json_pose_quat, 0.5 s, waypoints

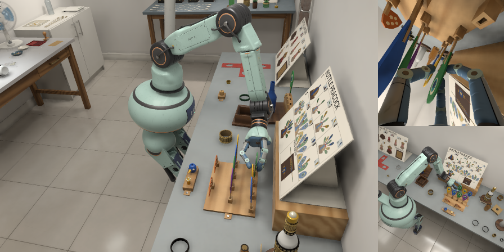R 403 -419 890, 0 -91 -41, 100 0 0, 25, tips 0 -22 146, 18 10 145, -17 10 146. Base. Camera 400 -1211 1650, -23 77 -59, 97 23 -8
{"arm": {"position": [0.403, -0.419, 0.890], "rotation": [0.384, 0.593, 0.593, -0.387], "gripper": 0.025, "thumb": [0.000, -0.022, 0.146], "index": [0.018, 0.010, 0.145], "middle": [-0.017, 0.010, 0.146]}, "base": [0.000, 0.000, 0.000]}

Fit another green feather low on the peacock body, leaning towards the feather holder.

{"arm": {"position": [0.401, -0.418, 0.890], "gripper": 0.013, "thumb": [0.000, -0.014, 0.146], "index": [0.013, 0.007, 0.146], "middle": [-0.011, 0.007, 0.146]}}
